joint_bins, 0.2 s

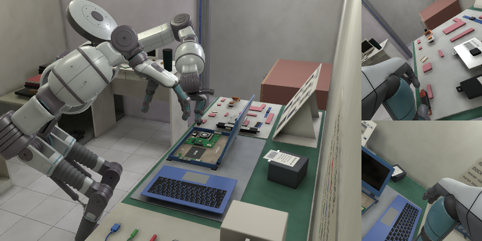R joints 138 92 -64 118 -97 94 -143, 560 -536 311, 1 0 -100, 97 -25 1, 119, tips 21 -14 152, 30 130 154, 6 130 155. L joints 148 18 -115 110 96 -102 168, 646 33 31, 0 0 -100, -15 -99 0, 29, tips 24 -24 133, 24 -92 135, 9 -55 93. Torso joints 278. Base. Camera 717 -1581 754, -9 91 -41, 100 10 -1

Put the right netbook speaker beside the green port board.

128 128 128 128 128 128 128 255 128 128 128 128 128 128 128 128 128 126 128 127 128 126 129 129 63 128 128 128 128 128 128 128 128 128 128 128 128 128
